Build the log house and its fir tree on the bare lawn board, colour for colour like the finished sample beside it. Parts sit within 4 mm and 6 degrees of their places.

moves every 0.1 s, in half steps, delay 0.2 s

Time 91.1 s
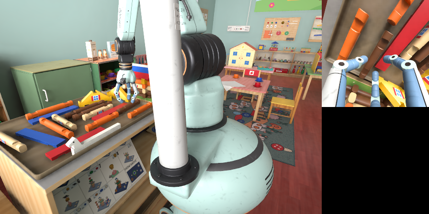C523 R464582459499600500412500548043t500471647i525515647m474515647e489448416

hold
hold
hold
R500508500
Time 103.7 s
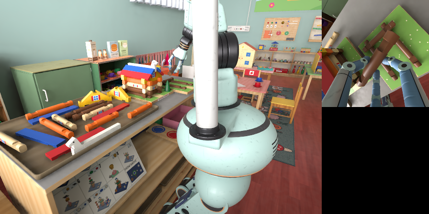C523 R527565550465591524585541467032t500478651i520515648m480515648e542454468

R511524517494520506500
R504508505499506502500
hold
R500500500500500500500
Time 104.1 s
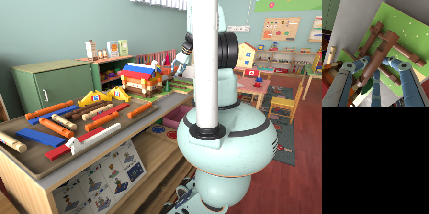C523 R530570554464590525577544453032t500478651i520515648m480515648e544458472

hold
hold
R507524508499502502500
R512546516499506502500
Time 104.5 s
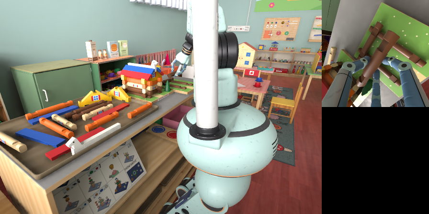C523 R530570554463590525577544453032t500478651i520515648m480515648e544458472

R509544514
R502528505
R500514500500500500500
R501508498
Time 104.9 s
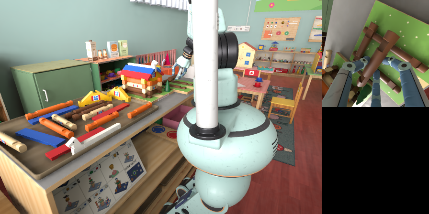C523 R531578557463590525575544451032t500478651i520515648m480515648e545464476

R501506498
hold
hold
hold
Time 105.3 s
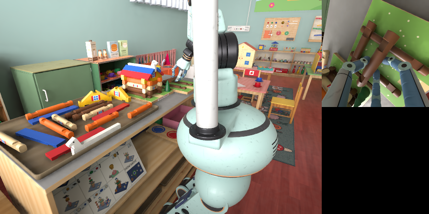C523 R531579556463590525575544451032t500478651i520515648m480515648e545464477

hold
R500504500
R500506500
R500508500
R500508500
